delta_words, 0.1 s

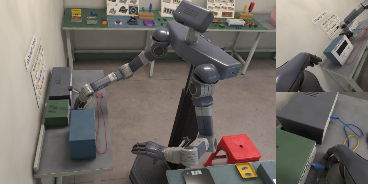R -336 1173 1221, -36 86 -36, -13 33 93, 2, tips 18 35 106, 20 57 108, 7 45 63, -10 43 56, -22 42 51. L 118 942 710, -39 90 19, 81 44 -39, 96, tips 15 12 123, 21 -106 124, 4 -106 125, -13 -107 122, -28 -104 102. Base. Camera 1198, 6 62 78, 100 -9 0

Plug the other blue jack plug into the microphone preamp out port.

R left 7 up 2 near 3 tipaway 0 close 2t504518489i503482487m500500500r500500500l500500500 L right 0 B500500500
